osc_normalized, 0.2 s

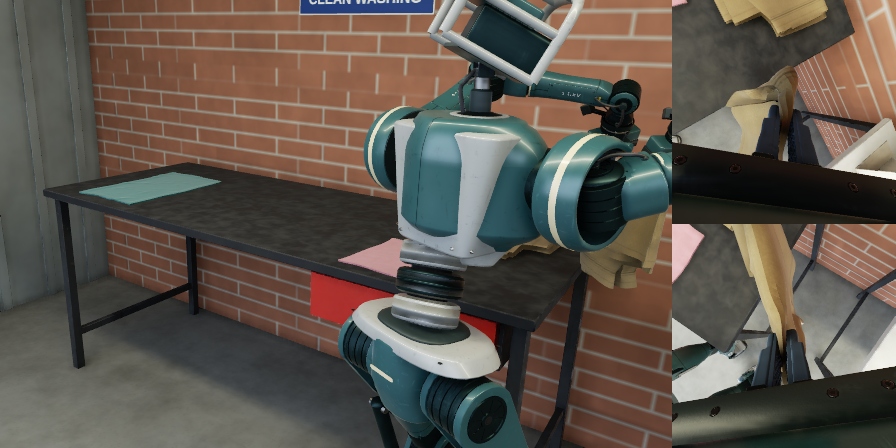R 509 -81 1103, 19 42 -89, 91 -41 0, 8. L 576 80 1103, 35 33 -87, 91 -35 23, 10. Base. Camera -777 -719 1377, 55 78 -29, 82 -57 3

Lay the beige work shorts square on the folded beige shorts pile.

[0.079, 0.102, -0.010, 0.034, -0.030, -0.090, 0.90, 0.129, 0.075, -0.009, -0.017, -0.111, -0.069, 0.91, 0.000, 0.000, 0.000]
